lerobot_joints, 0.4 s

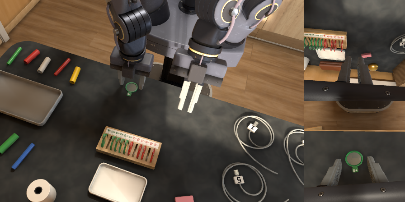R joints -13 35 12 116 -38 44 49, 383 -79 28, 1 0 -100, -9 100 0, 50. L joints -50 23 -29 112 -37 32 51, 485 96 157, 50 1 -87, -3 100 0, 12. Torso joints 469. Camera 815 85 659, -52 -11 -84, -32 94 7
{"right_j1.pos": -12.8, "right_j2.pos": 35.4, "right_j3.pos": 12.2, "right_j4.pos": 115.7, "right_j5.pos": -38.3, "right_j6.pos": 44.4, "right_j7.pos": 49.0, "right_grip.pos": 45, "left_j1.pos": -49.7, "left_j2.pos": 22.8, "left_j3.pos": -28.6, "left_j4.pos": 112.4, "left_j5.pos": -37.5, "left_j6.pos": 31.8, "left_j7.pos": 51.0, "left_grip.pos": 11, "t1.pos": 469.2}

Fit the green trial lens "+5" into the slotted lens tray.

{"right_j1.pos": -13.0, "right_j2.pos": 37.7, "right_j3.pos": 10.7, "right_j4.pos": 116.1, "right_j5.pos": -40.1, "right_j6.pos": 41.6, "right_j7.pos": 50.3, "right_grip.pos": 45, "left_j1.pos": -49.7, "left_j2.pos": 23.0, "left_j3.pos": -28.6, "left_j4.pos": 112.2, "left_j5.pos": -37.4, "left_j6.pos": 31.9, "left_j7.pos": 51.0, "left_grip.pos": 11, "t1.pos": 469.1}
